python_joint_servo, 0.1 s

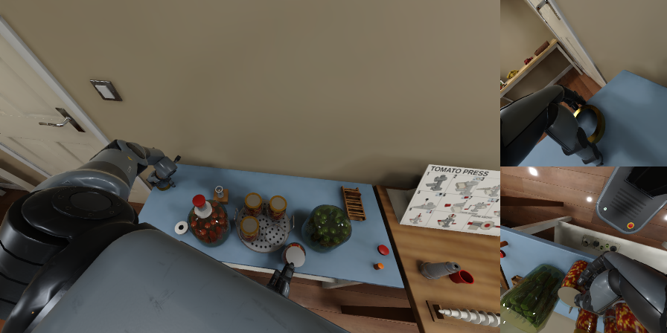R joints 18 26 -112 99 -32 -96 -54, 258 -55 125, 99 -14 -10, -10 -2 -100, 16, tips 16 30 123, 25 63 125, 6 63 125, -13 40 66. L joints 39 55 -112 28 -90 36 -70, 380 658 18, 1 0 -100, 21 -98 0, 90, tips 17 7 123, 28 -100 125, 6 -100 125, -13 -40 66. Torso joints 847. Base. Head 25 53. Camera 118 31 834, 55 25 -80, 42 -91 0
right.servo_j([0.318, 0.459, -1.962, 1.720, -0.558, -1.675, -0.942])
right.gripper.move(0.016)
right.move_thumb(0.016, 0.030, 0.123)
right.move_index(0.025, 0.063, 0.125)
right.move_middle(0.006, 0.063, 0.125)
right.move_ring(-0.013, 0.040, 0.066)
left.servo_j([0.681, 0.956, -1.951, 0.491, -1.573, 0.624, -1.215])
left.gripper.move(0.090)
left.move_thumb(0.017, 0.007, 0.123)
left.move_index(0.028, -0.100, 0.125)
left.move_middle(0.006, -0.100, 0.125)
left.move_ring(-0.013, -0.040, 0.066)
torso.move(0.847)
base.move(0.000, 0.000, 0.000)
head.move(0.435, 0.926)

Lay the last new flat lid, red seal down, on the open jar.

right.servo_j([0.306, 0.460, -1.970, 1.736, -0.570, -1.689, -0.940])
right.gripper.move(0.017)
right.move_ring(-0.013, 0.041, 0.066)
left.servo_j([0.681, 0.955, -1.951, 0.488, -1.573, 0.625, -1.217])
left.move_thumb(0.017, 0.007, 0.124)
left.move_ring(-0.013, -0.041, 0.066)
